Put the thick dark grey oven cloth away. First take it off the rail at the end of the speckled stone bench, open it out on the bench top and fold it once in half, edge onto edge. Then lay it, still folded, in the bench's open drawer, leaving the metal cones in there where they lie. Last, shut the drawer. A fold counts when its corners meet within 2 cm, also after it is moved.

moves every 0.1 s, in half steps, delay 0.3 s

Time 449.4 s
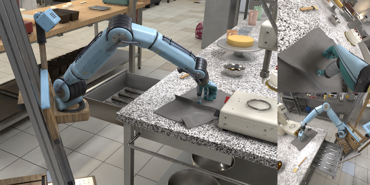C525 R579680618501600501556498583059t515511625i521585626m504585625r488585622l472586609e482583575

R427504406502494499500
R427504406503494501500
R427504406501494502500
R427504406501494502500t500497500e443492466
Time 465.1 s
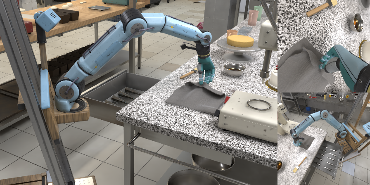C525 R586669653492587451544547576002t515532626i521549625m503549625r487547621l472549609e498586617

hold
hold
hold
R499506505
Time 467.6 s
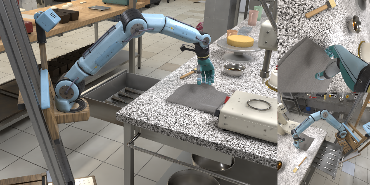C525 R586669655496591458546539580082t515499624i521597625m504595625r487595622l473596606e496584614

R491460484530494488500e470484427
R488470475527488491500
R483480462523480496500
R479488452519472501500
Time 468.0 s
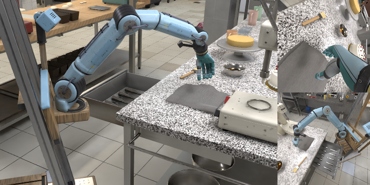C525 R586662655506597475548519586080t515499624i521595625m504595625r487595622l473596606e490580604

R476496442517464506500
R473500437514460508500
R472506435513458511500
R473506437510458510500
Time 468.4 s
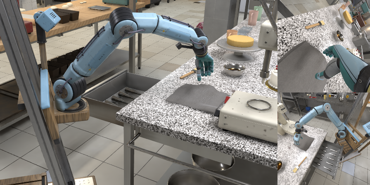C525 R583659648509599488534508594080t515499624i521594626m504595625r487595622l473596606e488582589

R474508439510458510500
R474506439509460511500
R477506448508466509500
R483504459507474508500
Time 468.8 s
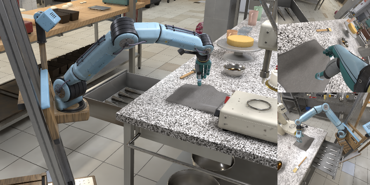C525 R578661637505600497509502600080t515499624i521594626m504595625r487595622l473596606e490589577

R490502478
R494500490
hold
hold
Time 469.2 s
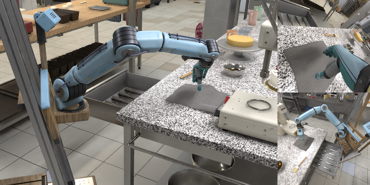C525 R575662629501600502492498600080t515499624i521594626m504595625r487595622l473596606e493595571

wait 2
R503522505498498501500
R508548509497498499500
R512570514
R512572514497500499500
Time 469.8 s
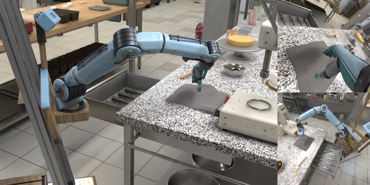C525 R575662629500600502491498600080t515499624i521594626m504595625r487595622l473596606e493596570

R508560509
R503542505497502499500
R497524506499510498500
R492512509500518500500
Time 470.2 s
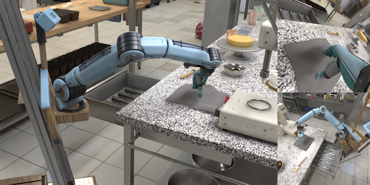C525 R578674631500600500491500600080t515499624i521594626m504595625r487595622l473596606e498601571

R487504510500528500500
R485500513500534500500
R483500514500538500500
R483500514500540500500m500500501
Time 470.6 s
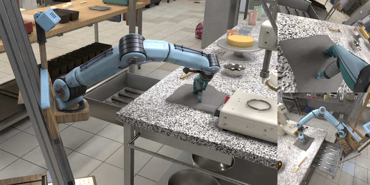C525 R578679632500600500497500600080t515499624i521594626m504594625r487595622l473596606e497600571

R483500514500540500500t501500500i501501500
R483500514499540498500
R481500515499538498500m499501500
R479500516500538500500t502500500
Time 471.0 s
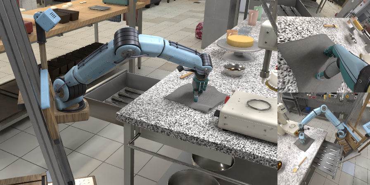C525 R575679634500600500520500598080t514499624i521594626m504594625r487595622l473596606e491592572

R479500516500538500500i500501499
R478500517500540500500
R477500520500540500500
R476498523500540500500t502500500
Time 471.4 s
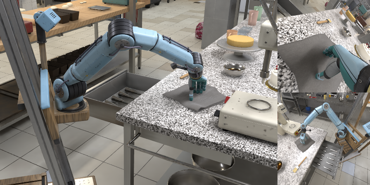C525 R572679637500600500542500591080t514499624i521594626m504594625r487595622l473596606e485585576

R474500524500540500500
R474500524500540500500
R473500525500540500500i500500501
R471500526500542500500
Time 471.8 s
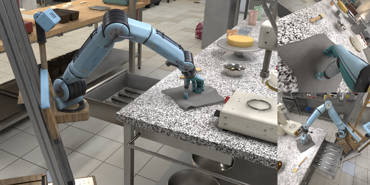C525 R569679640500600500562500578080t515499624i521595625m503594625r487595622l473596606e479577584

R467500531498544501500m501500501
R465500532498546501500i500499500
R463500533498544501500
R465500532500540500500t502499501
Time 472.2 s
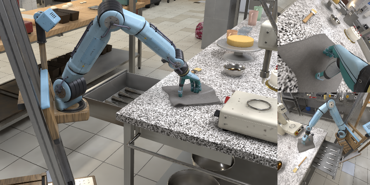C525 R565679644500600500580500561081t515499624i521595626m503595625r487595622l473596606e473570597

R468500528500534500500i500499500
R469500527500530500500
R471500526498526501500t501501500i500498500r500498500l500498501
R471500526498524501500t501508501i500496501m500498500r500495500l500496502
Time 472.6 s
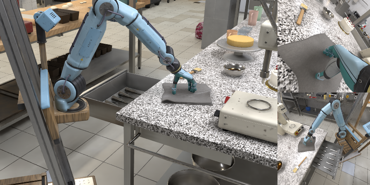C525 R559679649500600500592500538081t515499625i521595625m504595626r487595622l473596606e466564615

R471502526500522500500t501514501i500493501m500496500
R471502526500522500500t501515501i500492501m500495500e466498570
R470502529500522500500t501511500l500498501
R469502530498522501500t501503500i500497500r500498500l500498501
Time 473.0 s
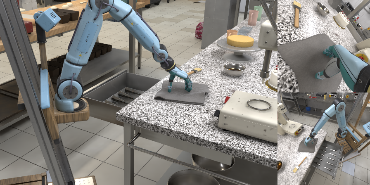C525 R555679653500600500597500523076t514503625i521592626m504595626r487592622l473593608e459563629

R467502531498522501500t501496499i500500499r500497500l500497501
R463502533498524501500i500500499m500497500r500495500l500496501
R461502536500526500500t502495499l500496500e449512580
R457500541500526500500i500498500m500496500r500495500l500496500e441516582
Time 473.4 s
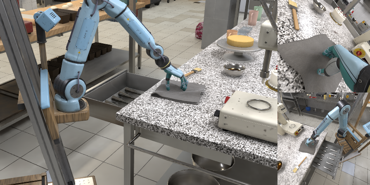C525 R550679658500600500600500510060t513515626i521587626m504592626r487589622l473591609e452563642

R455496542499528498500r500496500l500497500e433520584
R456484539498526497500m500497500e423520579
R466460529498518489500m500497500r500498500l500498500
R473436518497508486500i500499500
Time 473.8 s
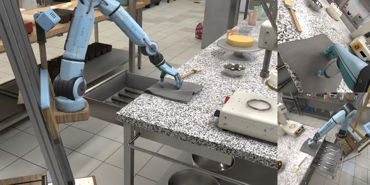C525 R544679664500600501600500495063t514510625i521586626m504590625r487584622l473585609e443565656

R477416513498502488500t500496500i500503500m500501500r500507500l500508499
R476414511498500492500t500492500i500507500m500506500r500511500l500511498
R480422509t500491500i500509500m500508500r500512500l500510497
R483442507
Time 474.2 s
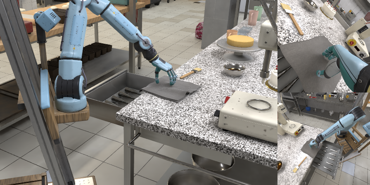C525 R539672668506600499599494485062t515509625i521585626m504587625r488581622l473583609e428566662

R490466503
hold
hold
hold
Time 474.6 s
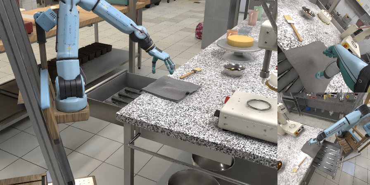C525 R535659670509600499598491485080t515500625i521594626m504594626r487594622l473592608e420564657

hold
R498498501
R499500503502500499500
R502502503503498498500
R505506504504498495500e502504511
R507508505504496495500e502508520
R509510508505496493500e502512527
